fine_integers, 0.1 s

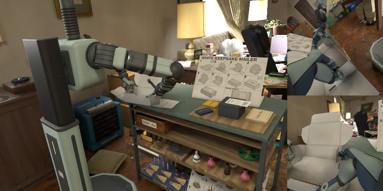R 521 -60 781, -2 80 -60, 100 3 0, 81, tips 17 -25 95, 12 101 96, 3 99 99, -11 103 95. L 477 130 771, -19 -2 -98, -17 98 1, 5, tips 13 -26 104, 17 -43 104, 3 -45 104, -10 -45 102. Base. Camera -503 -949 1283, 68 65 -35, 66 -74 -9
52060,-6026,78106,-16428,-16850,-8159,8060,1727,-2450,9510,1225,10080,9635,306,9915,9882,-1071,10253,9452,47702,12990,77087,2611,-29424,44,500,1279,-2639,10437,1684,-4279,10384,301,-4518,10392,-1020,-4537,10249,0,0,0

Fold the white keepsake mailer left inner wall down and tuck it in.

51920,-6029,77282,-16423,-16924,-8247,8060,375,-2244,9563,1538,10225,9585,321,10256,9743,-1066,10256,9447,47754,12997,77042,2617,-29414,41,2090,1284,-2088,10433,1684,-5363,10492,301,-5444,10486,-1021,-5269,10144,-1,8,3
